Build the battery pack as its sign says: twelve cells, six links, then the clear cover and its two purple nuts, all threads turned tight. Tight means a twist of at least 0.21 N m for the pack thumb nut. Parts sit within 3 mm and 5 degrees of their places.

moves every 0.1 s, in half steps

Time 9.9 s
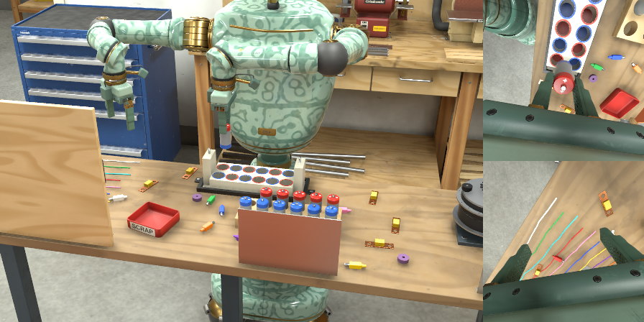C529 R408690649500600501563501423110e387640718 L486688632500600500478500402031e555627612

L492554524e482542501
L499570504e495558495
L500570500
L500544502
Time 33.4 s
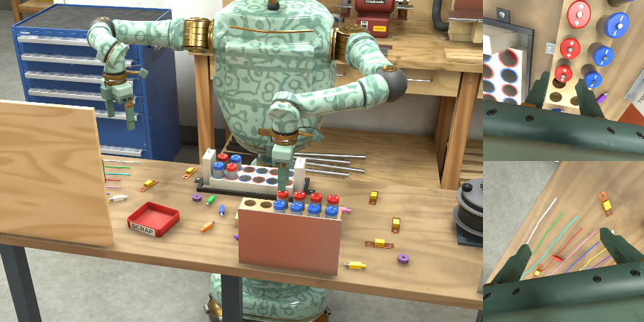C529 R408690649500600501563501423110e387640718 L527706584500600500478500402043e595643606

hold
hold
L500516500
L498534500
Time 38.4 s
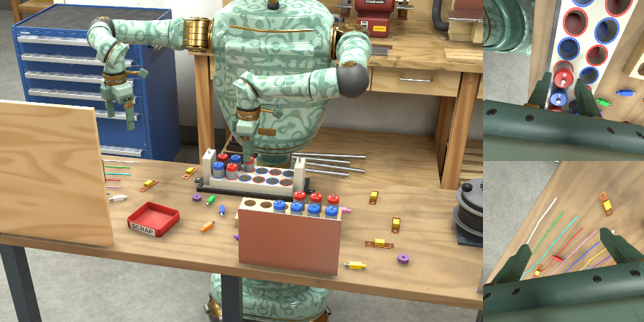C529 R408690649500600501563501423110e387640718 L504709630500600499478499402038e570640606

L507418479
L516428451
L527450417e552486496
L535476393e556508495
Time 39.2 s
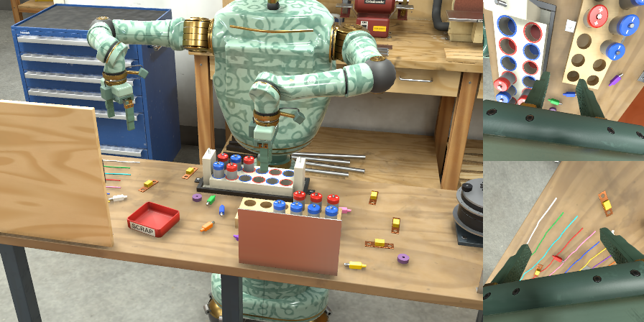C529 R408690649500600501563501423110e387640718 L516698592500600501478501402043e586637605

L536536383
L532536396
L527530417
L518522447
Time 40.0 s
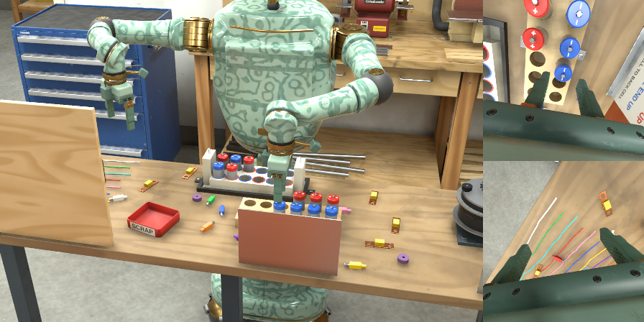C529 R408690649500600501563501423110e387640718 L523706570501600500478500402043e586645605

hold
L500510500
L500526500
L500536502
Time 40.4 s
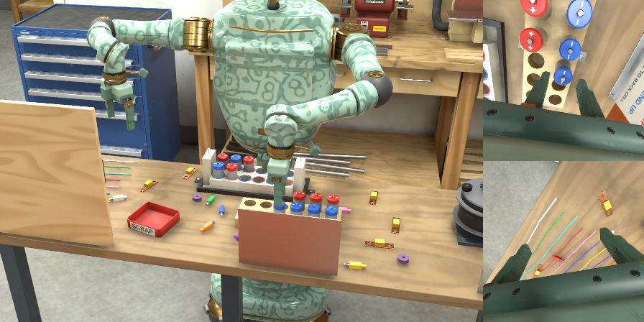C529 R408690649500600501563501423110e387640718 L523710570501600500478500402043e586647606

L500536502
L500530500
L500518500
L500510502500500500460
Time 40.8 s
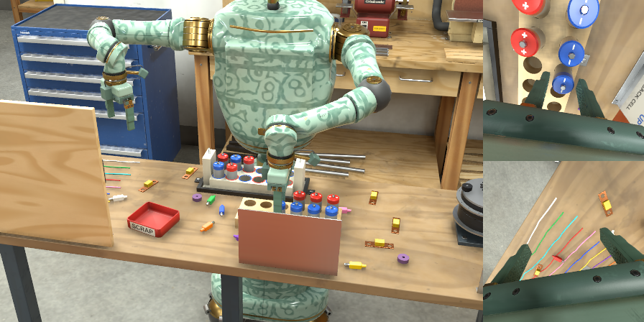C529 R408690649500600501563501423110e387640718 L523715570501600500478500402042e585651606

L500504502500500500460
L500500500500500500469
hold
L500484502
L500452502
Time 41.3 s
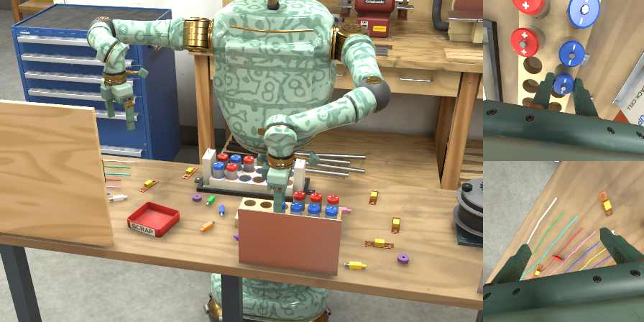C529 R408690649500600501563501423110e387640718 L523715570501600500478501402031e585650606

L500430502
L499428506
L488440528
L473452559
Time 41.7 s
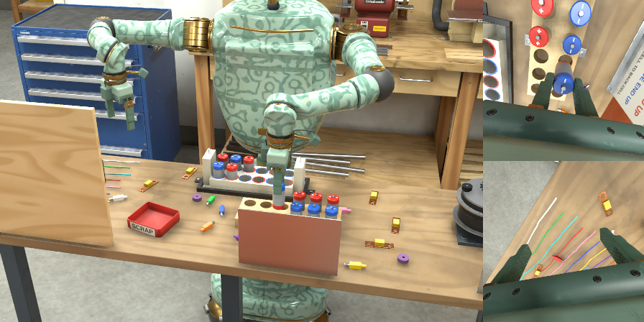C529 R408690649500600501563501423110e387640718 L522701572500600500478500402031e586642605

L460462590
L452466607
L448472616
L446478618
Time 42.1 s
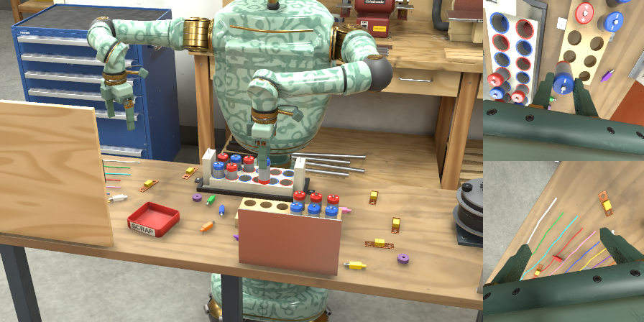C529 R408690649500600501563501423110e387640718 L512694593501600499478500402031e583635606

L450484615
L453490609
L463504585
L478524550
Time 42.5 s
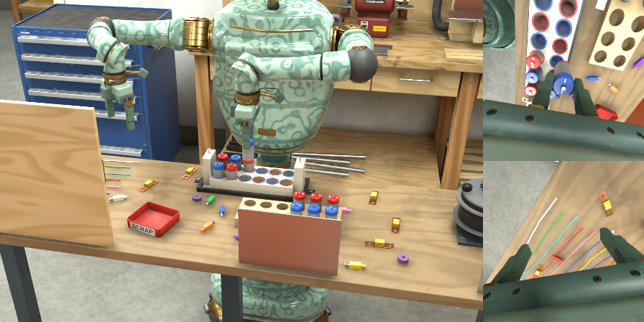C529 R408690649500600501563501423110e387640718 L503692615501600500478500402031e574630607

L489544520
L497560507
L500552502
L500524502
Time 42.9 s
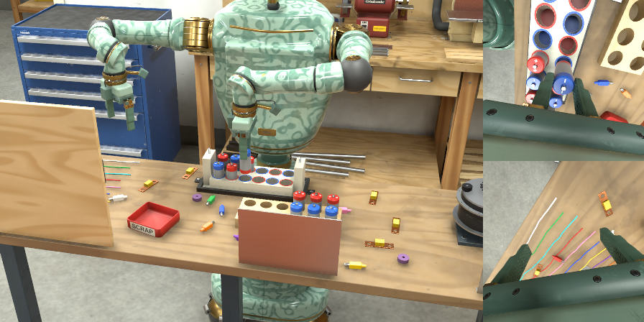C529 R408690649500600501563501423110e387640718 L501703617501600500478500402031e571637606

hold
L500498500
hold
L500504500
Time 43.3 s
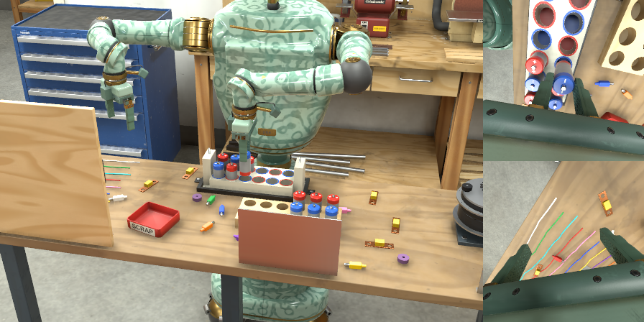C529 R408690649500600501563501423110e387640718 L501704617500600500478500402031e571638606

L500512502
L500522502
L502530500
L502534500498500500500
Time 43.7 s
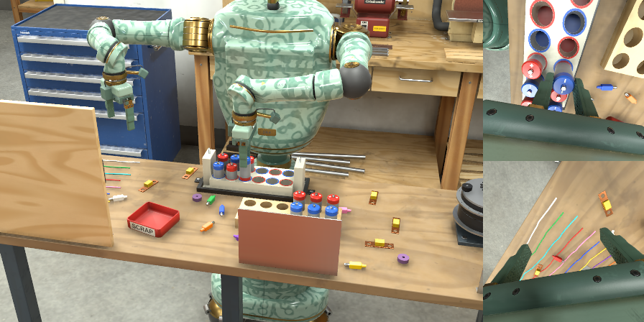C529 R408690649500600501563501423110e387640718 L501709617501600500478500402031e571641606

L500536500
L500530502
L500518502
L500508500
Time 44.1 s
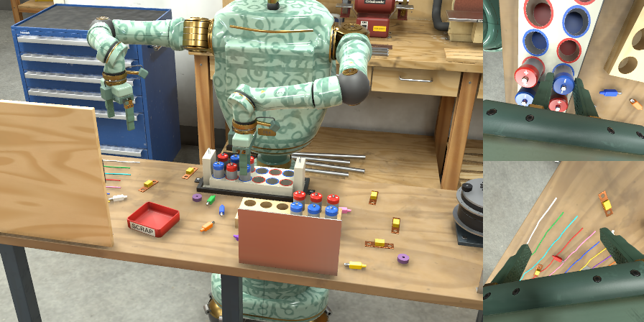C529 R408690649500600501563501423110e387640718 L501715617500600499478499402031e571645606

L500502500
hold
hold
L502502500500500500510
L502502502500500500507
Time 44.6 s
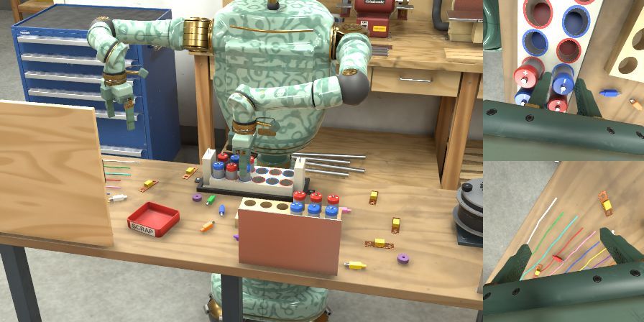C529 R408690649500600501563501423110e387640718 L501715617501600499478500402040e571645606

hold
hold
L500494500
L500470500
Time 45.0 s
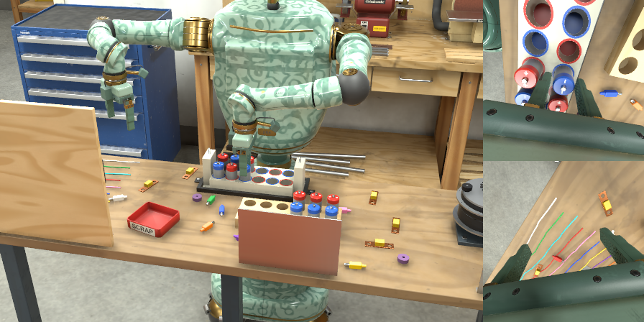C529 R408690649500600501563501423110e387640718 L501714617501600500478500402038e571645606

L502442500
L505430493
L513434482
L533452452
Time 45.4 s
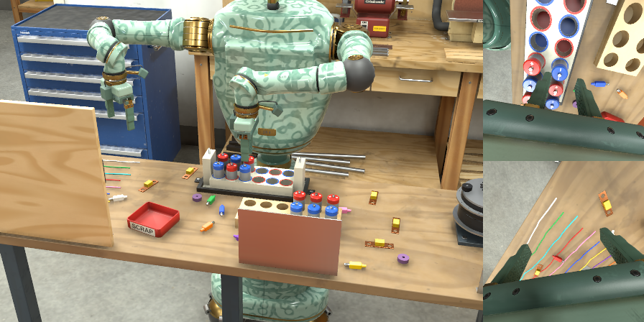C529 R408690649500600501563501423110e387640718 L503701614500600499478499402038e573636606

L550472423
L562492405
L567504400500500500505
L567514400
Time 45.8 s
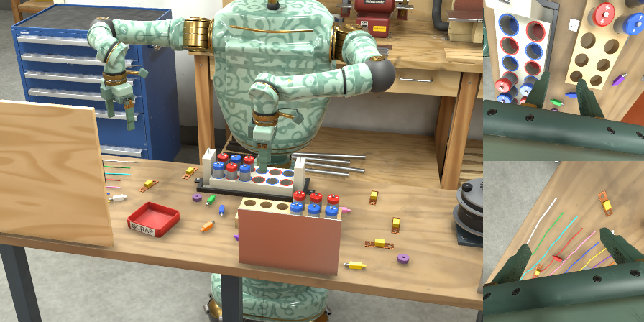C529 R408690649500600501563501423110e387640718 L517699594500600500478500402043e586637605

L565518400
L565522398
L563524403
L554522420
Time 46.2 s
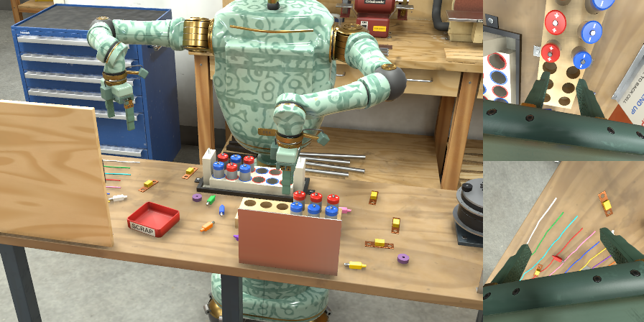C529 R408690649500600501563501423110e387640718 L530704574500600500478501402043e594642606

L539516441
L521510466
hold
L500500500500500500500
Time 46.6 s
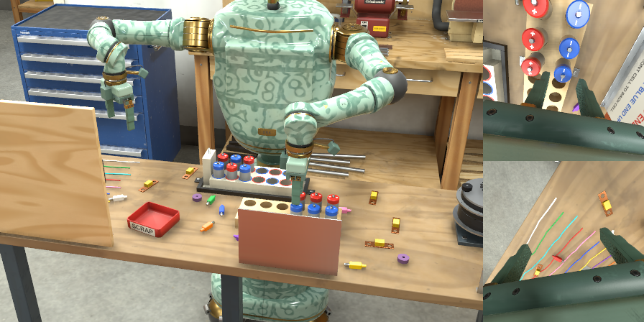C529 R408690649500600501563501423110e387640718 L534706567500600500478500402043e595645606

hold
hold
L498516502
L498532502
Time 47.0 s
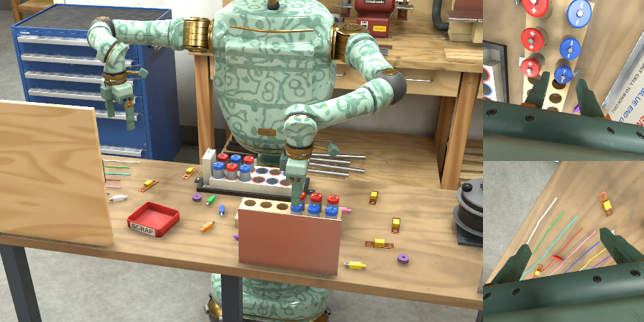C529 R408690649500600501563501423110e387640718 L534709568501600501478501402043e595645606

L500538502
L500534500
L500524500
L500514500500500500460
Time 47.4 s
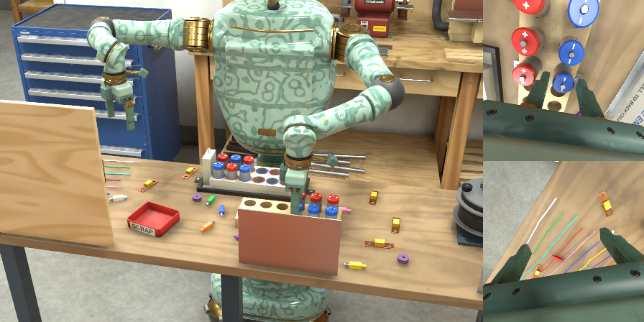C529 R408690649500600501563501423110e387640718 L534715568501600501478501402043e594650607

L500506502500500500460
L500502502498500500464
hold
L502496500
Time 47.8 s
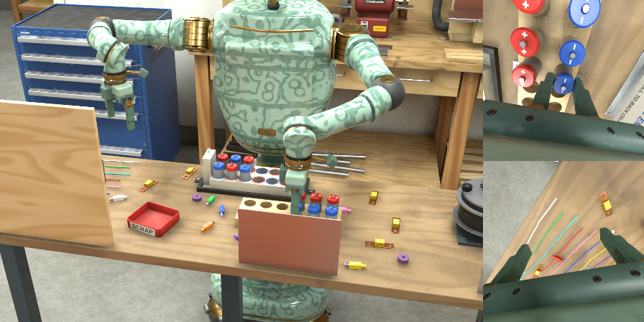C529 R408690649500600501563501423110e387640718 L534716568500600500478500402031e594650607

L502468500
L500434500
L500416502
L499418508
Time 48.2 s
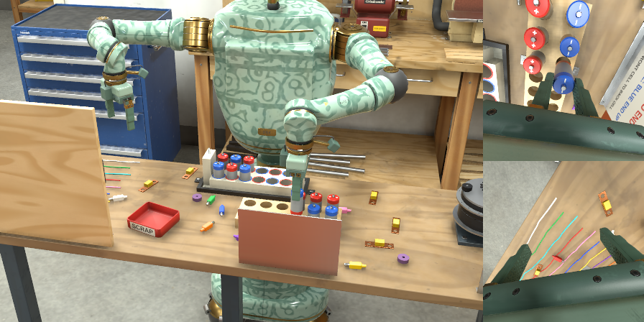C529 R408690649500600501563501423110e387640718 L534702568500600500478500402031e595644606

L491438532
L480460562
L469472594
L464476613
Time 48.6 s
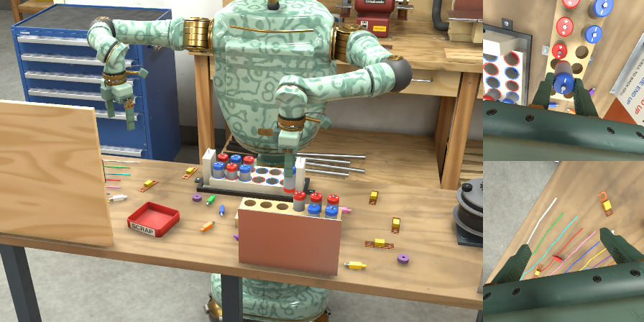C529 R408690649500600501563501423110e387640718 L529694583500600499478499402031e597637607

L459482624
L459486624
L460488626
L460492626
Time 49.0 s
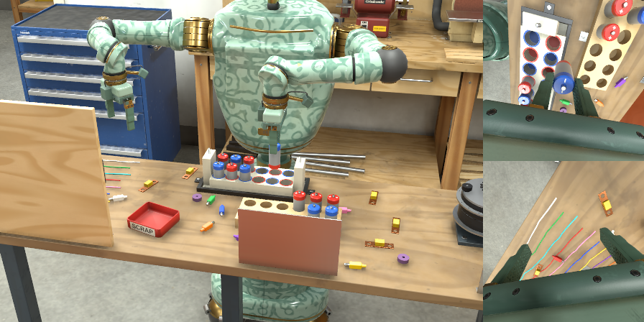C529 R408690649500600501563501423110e387640718 L520691609500600499478499402031e593630607

L461498620
L465506607
L477520573
L488536538
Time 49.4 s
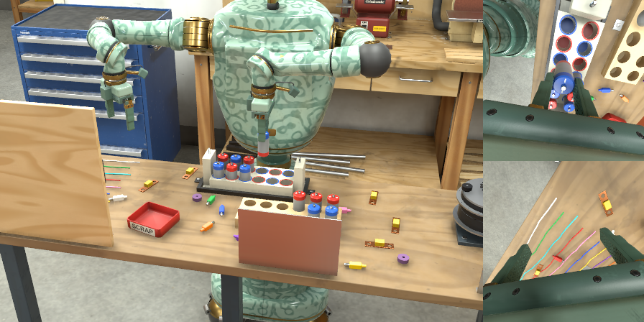C529 R408690649500600501563501423110e387640718 L514694627500600499478499402031e583627607

L494554515
L499560504
L500540500
hold
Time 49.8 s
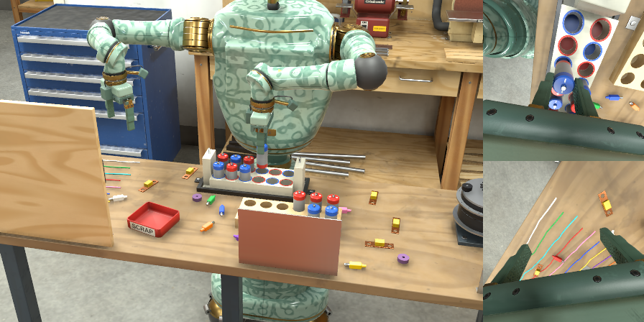C529 R408690649500600501563501423110e387640718 L513704628500600500478500402031e581634606

hold
hold
L500508502
L500518502
L500528500e500528498
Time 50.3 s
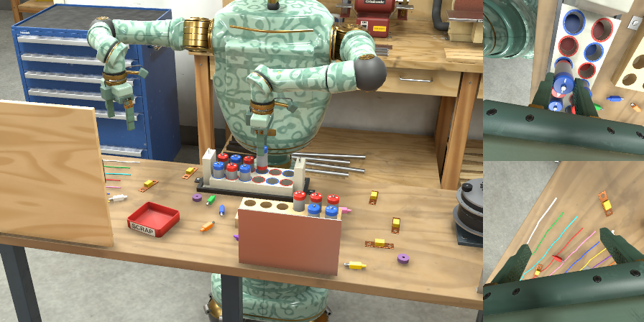C529 R408690649500600501563501423110e387640718 L513706628500600499478499402031e580636605

L500532500e498532500
L500534500e498530500
L500532502
L502526502
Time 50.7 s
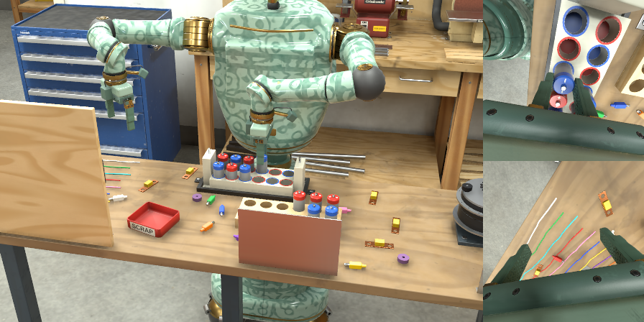C529 R408690649500600501563501423110e387640718 L513713628500600499478500402031e580643605

L500514500
hold
L500500502
hold
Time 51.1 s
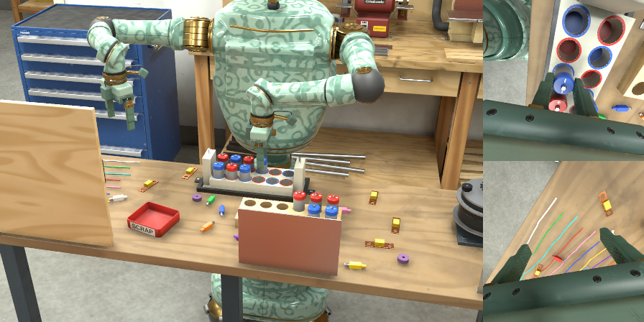C529 R408690649500600501563501423110e387640718 L513715628500600499478499402031e580644605

hold
L500502502500498500510
L500502502500498500507
L500500502500500500500
